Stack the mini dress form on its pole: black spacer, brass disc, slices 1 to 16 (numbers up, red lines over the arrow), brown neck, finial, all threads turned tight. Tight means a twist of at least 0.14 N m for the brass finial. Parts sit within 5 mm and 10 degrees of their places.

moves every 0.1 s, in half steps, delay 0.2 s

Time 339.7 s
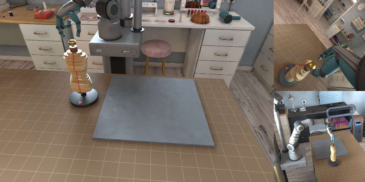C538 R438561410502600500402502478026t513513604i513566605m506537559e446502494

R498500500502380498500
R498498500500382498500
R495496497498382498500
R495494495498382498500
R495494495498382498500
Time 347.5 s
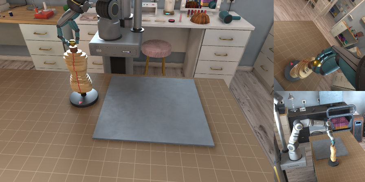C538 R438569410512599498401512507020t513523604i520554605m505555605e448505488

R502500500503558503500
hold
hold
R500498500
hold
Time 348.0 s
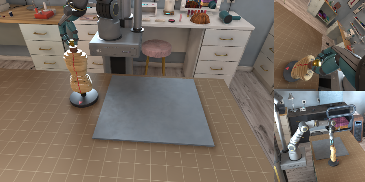C538 R438569410509599495413510548019t513523604i520554605m505555605e447510479

Rt502511497i499492498m500494498
R500500500500496500500t500504499i500497499m500498499
R500500500500488500500t500499500i500501500m500501500
R500500500500462500500t500499500m500501500
R498498498500434498500t500499500i499502500m500502500
R498498498500400498500t500498500i500502500m500502500
R498498498500374498500t500494500i500506500m500506500
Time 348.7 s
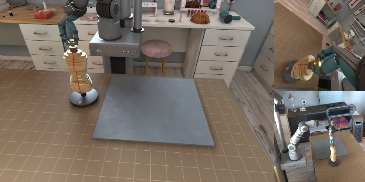C538 R438569410509599496410510543023t513521604i521556605m505557605e447509480

R500498498498360500500t500492500i500509500m500508500
R500498500498358500500
R500498500498366502500
R498498500500376502500
R498498498498388502500
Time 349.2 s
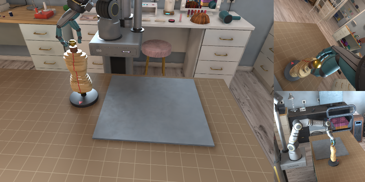C538 R438569410511599505409512461040t512513604i520566606m505565605e451501498

R498498498498398502500
R498498498498406500500
R498498498498412500500
R498498498500414500500
R498498498500414500500
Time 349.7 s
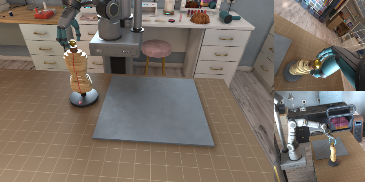C538 R438569410505599510456511411041t512512604i520566606m505566605e455499505

R498498498500408500500
R500498498498400500500
R500498498498386500500e443510471
R502500500498374500500
R500498500498360500500
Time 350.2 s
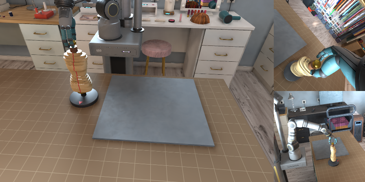C538 R438569410499599512513512402041t512512604i520566606m505566605e450500503

R500498500498352498500
R500498500498348498500
R498500502500346498500
R498500502500346500500
R498500502500354500500
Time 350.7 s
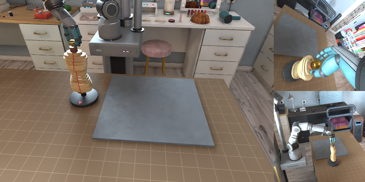C538 R439568410490599506586511450041t512512604i520566606m505566605e433507492

R498502502500392500500
hold
hold
hold
hold
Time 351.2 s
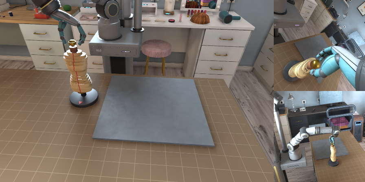C538 R438568410490599497597511523041t512512604i520566606m505566605e427517480

hold
Rt500503500i500497500m500498500
R498502500t500509500i500491500m500492500
Rt500512500i500487500m500489500
R498502500500504500500t500511500i500489500m500489500
R500500500500526500500t500503500m500495500
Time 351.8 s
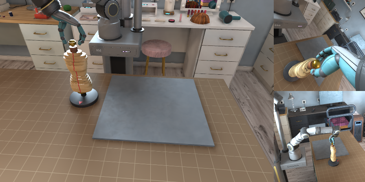C538 R438569410489599497596511525031t513517604i520561606m505561605e427517479

R500500498500556500500i499497499m500500499e500476537
R500500498500590500500t501508497i499495498m500498498
R498500498500614500500t502515496i498493498m500494498
R498500498500628500500t502516495i498492497m500493497
R498500498500634500500t502516496i498491498m500493498
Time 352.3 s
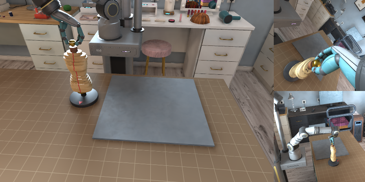C538 R438569410489599500599511497021t512522604i521554605m505556605e428512486

R498500498500636500500m500493498
R497498497498636500500
R497500497498634500500
R496500499498630500500
R496500499498618500500
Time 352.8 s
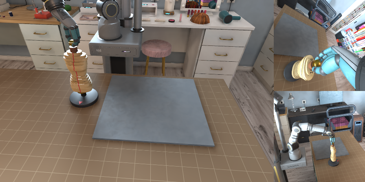C538 R438569410493599509562512422020t512522604i520554606m505555605e443502499

R496500499498608500500
R496500499498596500500
R496500499500588500500
R498500500500584500500
R498500500500582500500
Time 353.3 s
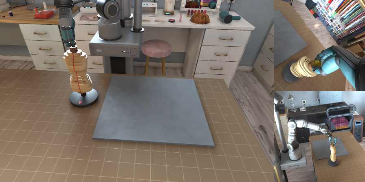C538 R438569410501599511493511401020t512523604i520554606m505555605e453499505

R498500502500584500500
R498500502500588500500
R498500502500594500500
R498500502500602500500
R498500502500614502500
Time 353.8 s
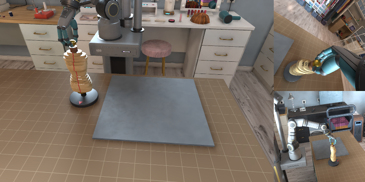C538 R438569410507599509442511419020t512523604i520554606m505556605e454499504

R498500502500624502500
R498500502502632502500e463530414
R500500502502636500500
R500500502502636500500
R500500502500630500500
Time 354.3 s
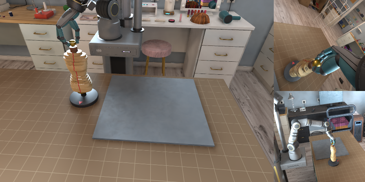C538 R438569410511599502403511481020t512523604i520554606m505556605e449503491

R500500502500596502500
R500500502502558502500
hold
hold
hold
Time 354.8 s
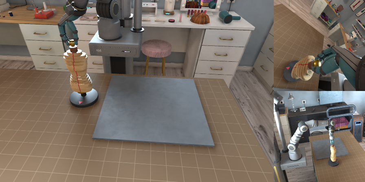C538 R438569410509599495412511546020t512523604i520554606m505556605e447509480

hold
R500500500500496498500t503512497i499493498m500494498
R500500500498488498500t501504499i500498499m500498499
R500500500498462498500t500499500i500501500m500501500
R500500498498434500500i500501500m500501500
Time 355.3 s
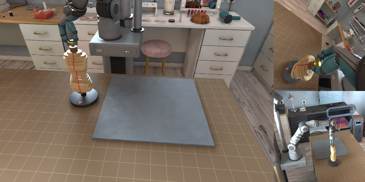C538 R438569410509599495412510547020t512522604i520554606m505556605e447509479

R500498498500398500500t500498500i499502500m500502500
R498498498500374500500t499498500i499502500m500502500
R500498498500360500500t499494500i499506500m500506500
R500498500500358500500t500492500i500511499m500509500
R500498500500366502500i500508499m500507500
